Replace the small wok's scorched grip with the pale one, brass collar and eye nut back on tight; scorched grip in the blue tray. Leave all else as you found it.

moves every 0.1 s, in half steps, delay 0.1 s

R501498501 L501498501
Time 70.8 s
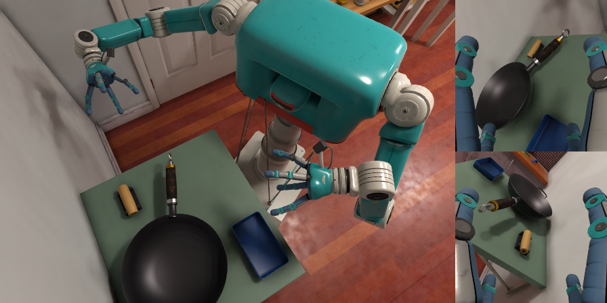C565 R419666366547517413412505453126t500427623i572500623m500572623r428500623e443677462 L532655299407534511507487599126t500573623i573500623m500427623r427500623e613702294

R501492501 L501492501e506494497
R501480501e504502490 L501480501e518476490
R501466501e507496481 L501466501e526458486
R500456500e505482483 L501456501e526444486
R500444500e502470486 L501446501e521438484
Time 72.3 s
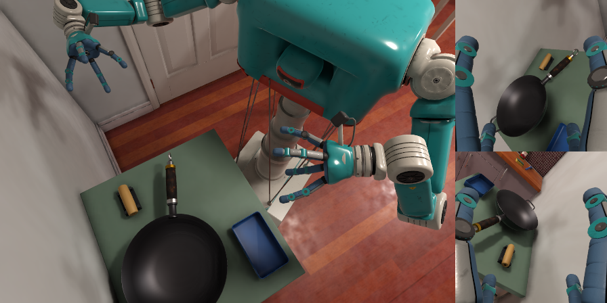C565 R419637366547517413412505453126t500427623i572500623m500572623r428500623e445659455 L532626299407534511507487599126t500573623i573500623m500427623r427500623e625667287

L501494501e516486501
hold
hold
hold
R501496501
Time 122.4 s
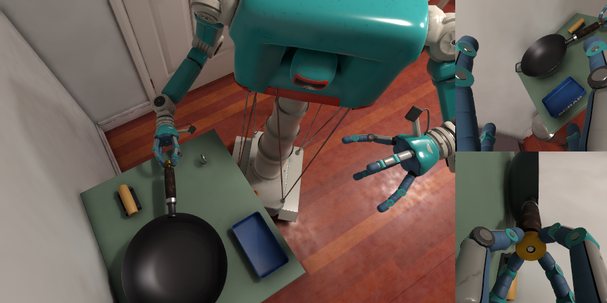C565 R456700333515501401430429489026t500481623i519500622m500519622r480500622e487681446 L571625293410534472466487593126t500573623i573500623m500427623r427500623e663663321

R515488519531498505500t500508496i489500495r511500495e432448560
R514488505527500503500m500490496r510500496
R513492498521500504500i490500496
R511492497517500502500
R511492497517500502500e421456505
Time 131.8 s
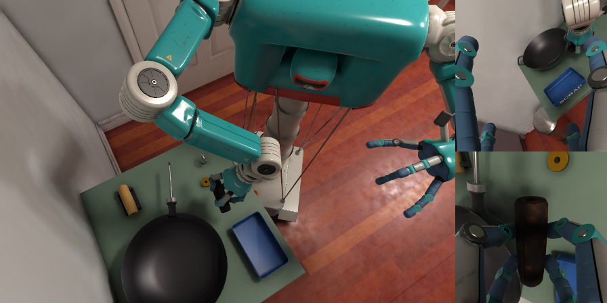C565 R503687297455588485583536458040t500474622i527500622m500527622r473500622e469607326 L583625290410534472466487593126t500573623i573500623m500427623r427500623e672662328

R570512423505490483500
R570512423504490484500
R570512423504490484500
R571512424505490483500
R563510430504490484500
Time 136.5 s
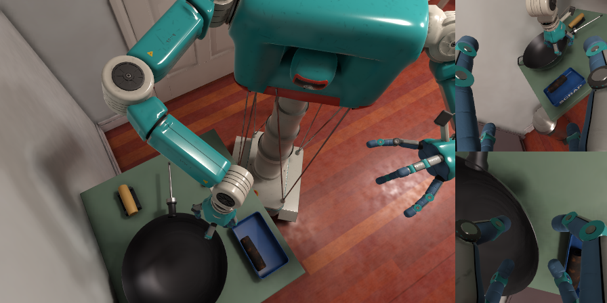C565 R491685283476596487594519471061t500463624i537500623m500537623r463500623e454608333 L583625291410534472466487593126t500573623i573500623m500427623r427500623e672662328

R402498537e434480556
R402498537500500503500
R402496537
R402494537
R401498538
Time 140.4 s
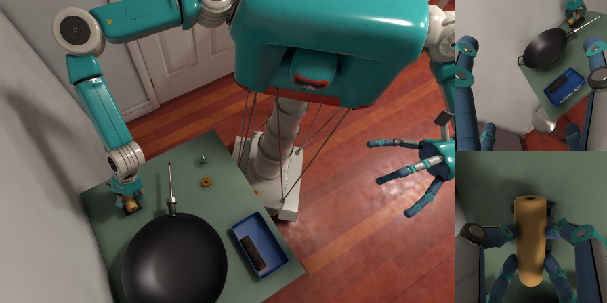C565 R429701309471594485592523468039t500474622i526500622m500526622r473500622e421607371 L583625291410534472466487593126t500573623i573500623m500427623r427500623e672662328

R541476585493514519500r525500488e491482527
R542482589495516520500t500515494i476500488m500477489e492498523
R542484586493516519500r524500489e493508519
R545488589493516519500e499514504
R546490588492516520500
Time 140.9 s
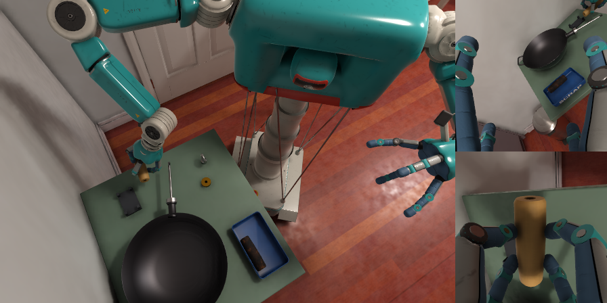C565 R439696332453587484581536454039t500474622i526500622m500526622r473500622e419606376 L583625291410534472466487593126t500573623i573500623m500427623r427500623e672662327

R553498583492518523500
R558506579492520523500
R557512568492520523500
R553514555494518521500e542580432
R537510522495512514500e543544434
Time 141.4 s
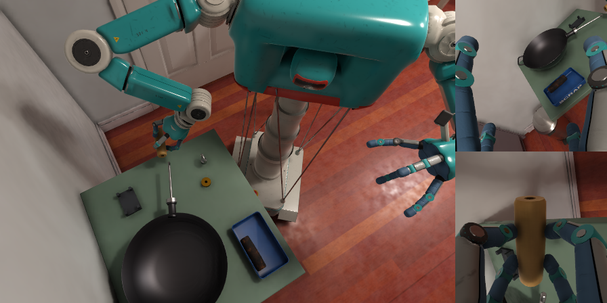C565 R453698351434574488564547439039t500474622i526500622m500526622r473500622e426624364 L583625291410534472466487593126t500573623i573500623m500427623r427500623e672662327

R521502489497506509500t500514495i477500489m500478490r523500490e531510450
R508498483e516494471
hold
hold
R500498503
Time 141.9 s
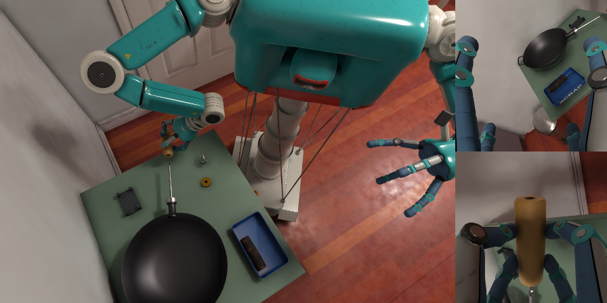C565 R456699349431572489561549437039t500474622i526500622m500526622r473500622e430625357 L583625291410534472466487593126t500573623i573500623m500427623r427500623e672662328

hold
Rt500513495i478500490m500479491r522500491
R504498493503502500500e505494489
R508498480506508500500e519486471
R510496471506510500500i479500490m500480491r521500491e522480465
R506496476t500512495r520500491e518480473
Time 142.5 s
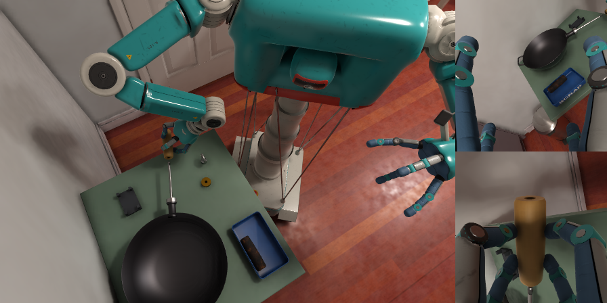C565 R457699347431572494558550436039t500474622i526500623m500526622r473500623e432623354 L583625291410534472466487593126t500573623i573500623m500427623r427500623e672662328

R502496486i480500490m500481491e515486481
R501498490e511488486
R502500489e508492488
R502502489
R503502491
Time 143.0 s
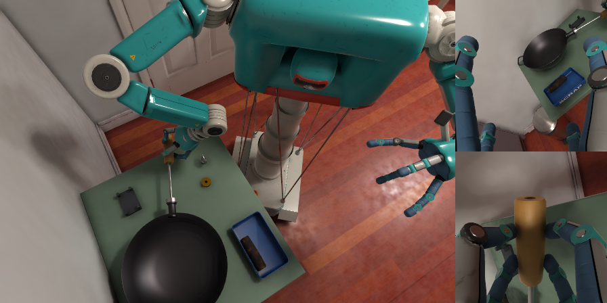C565 R458699342431572495557551436039t500474622i526500623m500526622r473500622e436619348 L583625291410534472466487593126t500573623i573500623m500427623r427500623e672662327

R501500493
R501496493
R501490493
R500492494
R500500494
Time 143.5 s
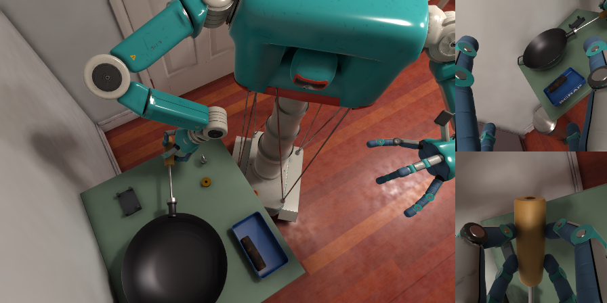C565 R458699340431572495558550436039t500474622i526500623m500526622r473500622e436618348 L583625291410534472466487593126t500573623i573500623m500427623r427500623e672662327

R501502496
R501496496
R500494494
R500496492
R501500493
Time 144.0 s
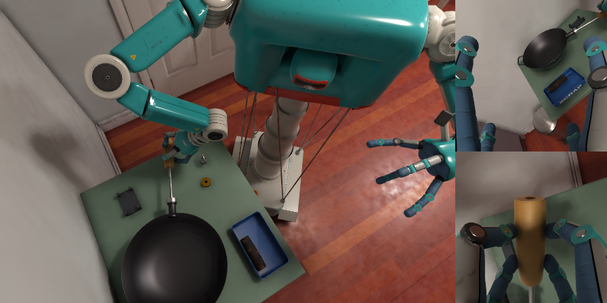C565 R458699339431572495558551436039t500474622i526500623m500526622r473500622e436618348 L583625291410534472466487593126t500573623i573500623m500427623r427500623e672662327

hold
R501498501
hold
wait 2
R504498479
R506498456
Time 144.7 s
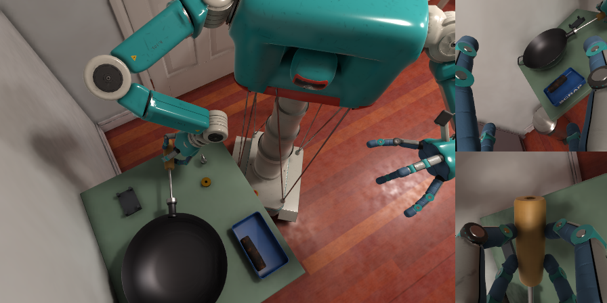C565 R459699336431572495558551436039t500474622i526500623m500526622r473500622e437618347 L583625291410534472466487593126t500573623i573500623m500427623r427500623e672662327

R507498443
R508498442
R508498442
R507498443
R507498449
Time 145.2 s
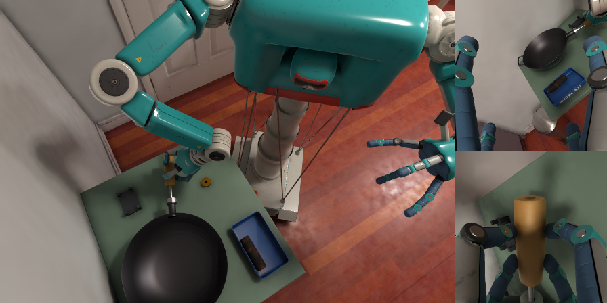C565 R461699321431572495558551436039t500474622i526500623m500526622r473500622e442618342 L583625291410534472466487593126t500573623i573500623m500427623r427500623e672662327

R506498459e519494482
R503498470
R502498480t500511496i479501490r520501491
R501498490
hold
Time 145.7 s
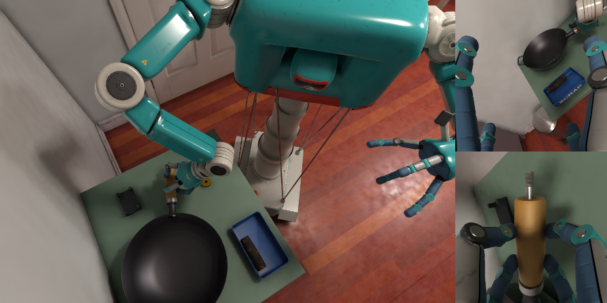C565 R462699313431572495558551436039t500474622i526500623m500526622r473500622e445617339 L583625291410534472466487593126t500573623i573500623m500427623r427500623e672662327

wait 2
R500498497499500501500t500506498i489501495m500490496r511501496
Rt500501500i499500500m500499500r501500500
Rt500498500i502500500m500502500r499500500
R503496500500500500500t500497500i503500500m500503500r497500500
R516482501t500496500i504500500m500504500r496500500
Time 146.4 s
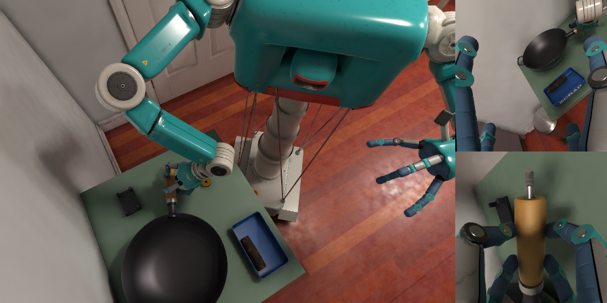C565 R462699313431572495557551436043t500472623i527500623m500527622r472500623e446617339 L583625291410534472466487593126t500573623i573500623m500427623r427500623e672662327

R533466503499504499500t500492500i510500500m500508500r492500500
R543462507494518492500t500491500i511500500m500510500r490500500
R544468509487534485500m500509500
R536480509482548478500t500496500i505500500m500506500r495500500
R529492508478558474500m500503500
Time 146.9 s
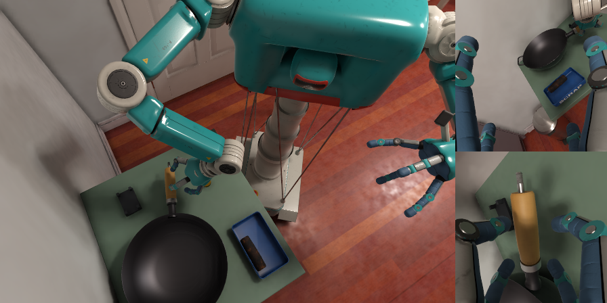C565 R471692314436577501549542423063t500462623i538500623m500538622r462500623e446616338 L583625291410534472466487593126t500573623i573500623m500427623r427500623e672662327

R524498509477562472500m500501500
R524498509477562472500m500501500
R524500509477562472500m500500501e474504525
R524502509477562472500
R523508511477562472500
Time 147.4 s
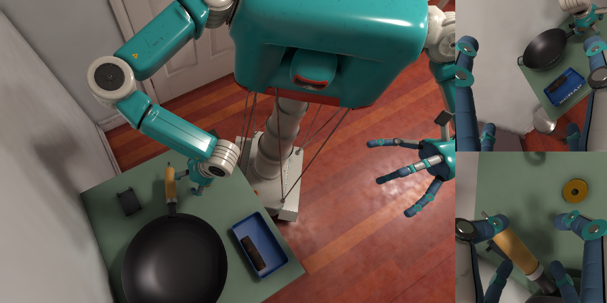C565 R479692316463592513504515401065t500461623i539500623m500540623r461500623e439617345 L583625291410534472466487593126t500573623i573500623m500427623r427500623e672662328

R522518512478562471500
R522528512478562471500
R520536511478560474500
R517536511480550478500
R513528510485538483500
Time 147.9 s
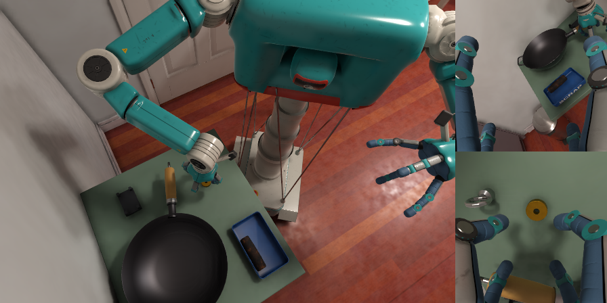C565 R485699319494600505452501412065t500461623i539500623m500539623r461500623e431625356 L583625291410534472466487593126t500573623i573500623m500427623r427500623e672662328

R507516507493522490500
hold
hold
hold
R500514500
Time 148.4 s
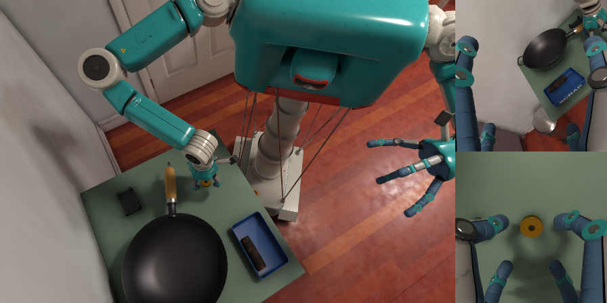C565 R487703319500600501441501419065t500461623i539500623m500539623r461500623e430627358 L583625291410534472466487593126t500573623i573500623m500427623r427500623e672662328

R500532500
R501542501
R499540501
R500532503
R500520500e503506497
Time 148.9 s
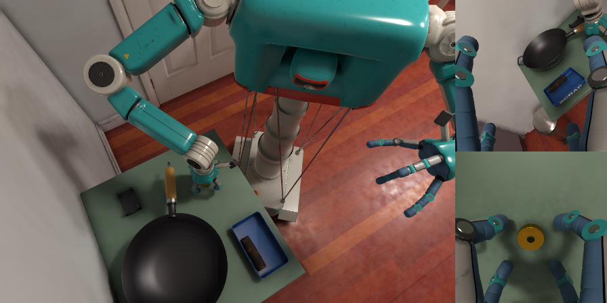C565 R487711319500600501441501419065t500461623i539500623m500539623r461500623e431632358 L583625291410534472466487593126t500573623i573500623m500427623r427500623e672662328

R500508500
hold
Rm500501500
hold
Rt500503500i496500500m500496500r504500500
Rt500511500i488500500m500488500r512500500
hold
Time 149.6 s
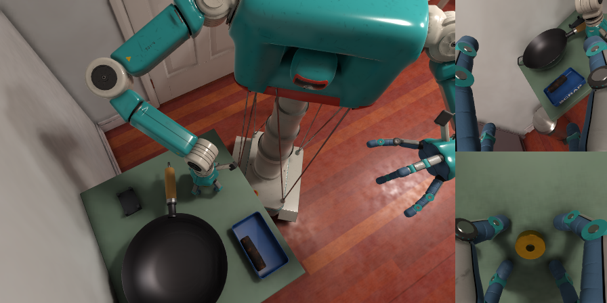C565 R487714319500600501441500419059t500464623i536500623m500536623r464500623e432633357 L583625291410534472466487593126t500573623i573500623m500427623r427500623e672662328

R500498503t500511500i488500500m500488500r512500500
Rt500511500i489500500m500489500r511500500
Rt500507498i489500497m500489497r510500497
Rt500517493i475500488m500475488r525500488
Rt500525485i465500476m500464476r535500476
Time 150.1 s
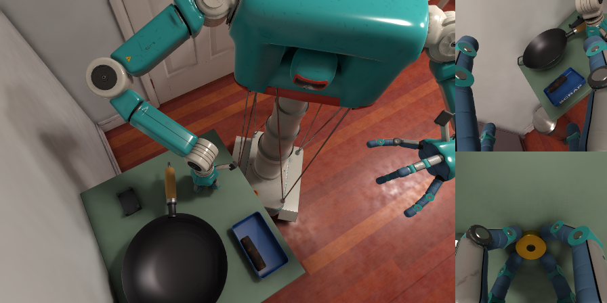C565 R487714319500600501441501419029t500479622i521500622m500521622r479500622e432633358 L583625291410534472466487593126t500573623i573500623m500427623r427500623e672662328

Rt500521489i471500482m500471482r529500482
Rt500519490m500473483r528500483
R500494500i473500484m500474484r527500484
R500470500t500517491i474500485m500475485r526500485
R499446501496500499500i475500485m500476486r525500485
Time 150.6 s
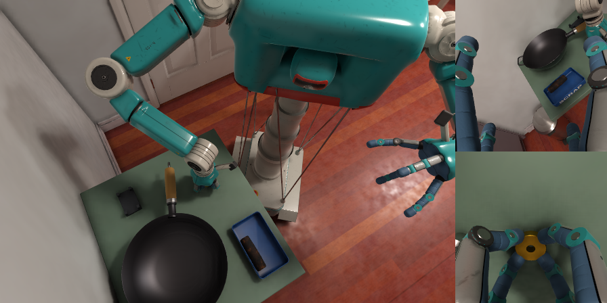C565 R486713319500600501441501419024t500481621i518500621m500518621r482500621e432633357 L583625291410534472466487593126t500573623i573500623m500427623r427500623e672662328

R492436512486494495500t500516491i476500486m500477487r524500486
R481444520473486488500t500515492i477500487r523500487
R468464531457478481500m500478488
R462484538447474478500i478500488r522500488
R459492541443472476500t500514493m500479489
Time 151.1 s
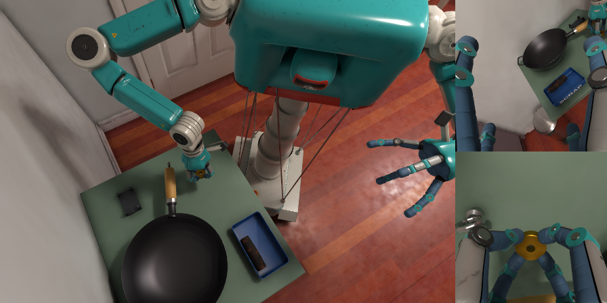C565 R482701323511597477450485415024t500481621i518500621m500518621r481500621e422623371 L583625291410534472466487593126t500573623i573500623m500427623r427500623e672662328

R460492539446472476500
R470492532454478482500
R477494522464486485500
R482498516470490488500i479500489m500480489r521500489
R482498516471492490500
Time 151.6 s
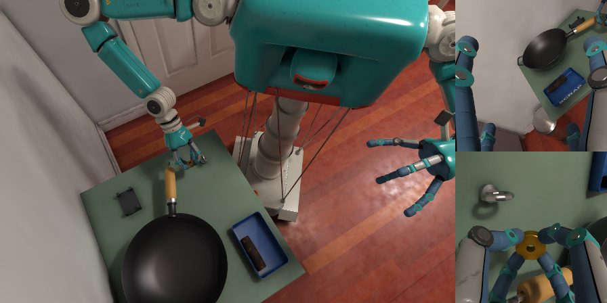C565 R473699331535574443462455419024t500481621i519500621m500518621r481500621e415616404 L583625291410534472466487593126t500573623i573500623m500427623r427500623e672662328

R484498517474494489500t500513493i480500489m500480490r520500489
R484498517477498492500
R488500513479502494500m500481490
R486500512480504492500
R483500515480504492500
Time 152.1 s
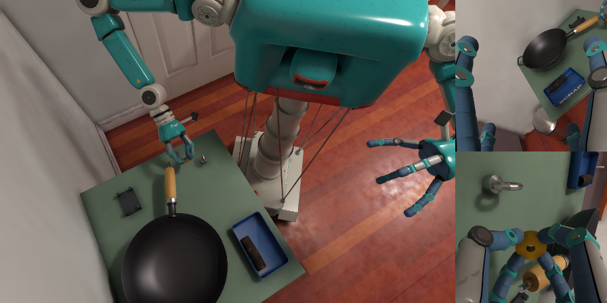C565 R469699334541558430460442429024t500481621i519500621m500518621r481500621e419625423 L583625291410534472466487593126t500573623i573500623m500427623r427500623e672662328

R483500515479504494500
R482500513474508492500
R475502518467516488500
R468506525460526484500
R465506528454534482500e646620599
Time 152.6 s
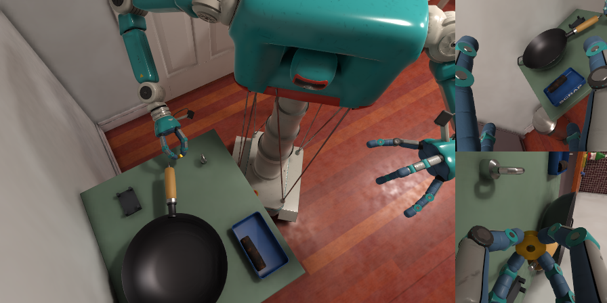C565 R463699339537532413446431452024t500481621i519500621m500518621r481500621e437646448 L583625291410534472466487593126t500573623i573500623m500427623r427500623e672662328

R464506527451538482500e661614569
R473506511459534486500e634594527
R486506489471524490500
R495500482484512493500
R500498489
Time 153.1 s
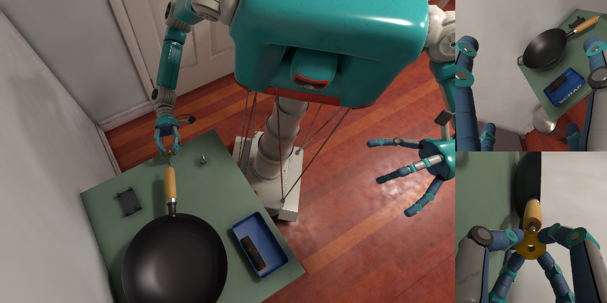C565 R456700340515499401431429490024t500481621i519500621m500518621r481500621e465667455 L583625291410534472466487593126t500573623i573500623m500427623r427500623e672662328

R501498499499502499500
hold
hold
R501496484503498500500
R502494472
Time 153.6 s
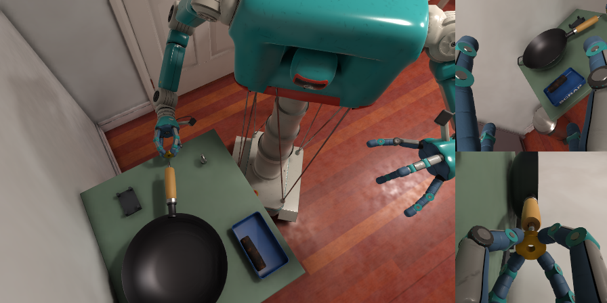C565 R456700338515499401430429490024t500481621i519500621m500518621r481500621e465668455 L583625291410534472466487593126t500573623i573500623m500427623r427500623e672662328

R503494473
R504498481
R502498486
R501498487
R501502490
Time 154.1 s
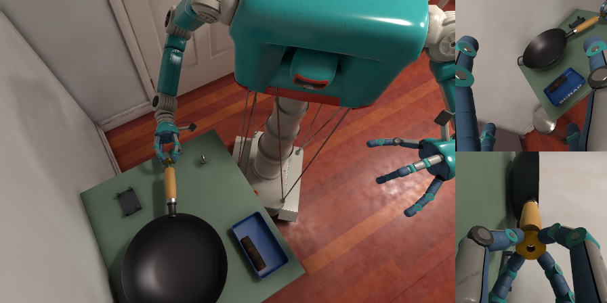C565 R457700333515500401430429490024t500481621i519500621m500518621r481500621e463670451 L583625291410534472466487593126t500573623i573500623m500427623r427500623e672662328

R503504491
R503500491
R501498490
R500494492
R500492494
